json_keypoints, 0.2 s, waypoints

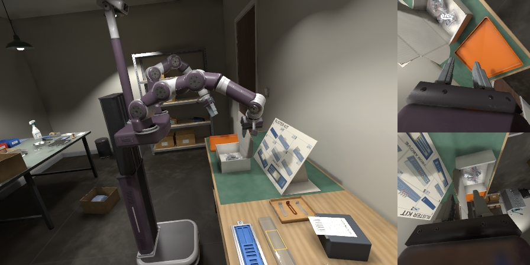R 586 -208 271, 1 58 -81, -100 1 0, 44. L 457 268 282, 35 -28 -89, -41 82 -41, 44. Base. Camera 332 -1122 618, 0 95 -32, 99 -3 -11
{"right": {"points": [585.6, -277.6, 368.9, 618.1, -208.0, 271.3, 554.5, -207.6, 271.2]}, "left": {"points": [415.0, 301.5, 389.0, 444.2, 294.0, 268.6, 470.0, 242.1, 294.9]}, "base": [0.0, 0.0, 0.000]}

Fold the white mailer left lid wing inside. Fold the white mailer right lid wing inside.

{"right": {"points": [585.6, -277.8, 368.8, 618.1, -208.3, 271.3, 554.6, -207.8, 271.1]}, "left": {"points": [407.5, 285.1, 383.1, 444.4, 297.3, 265.3, 470.6, 242.7, 285.0]}, "base": [0.0, 0.1, 0.000]}
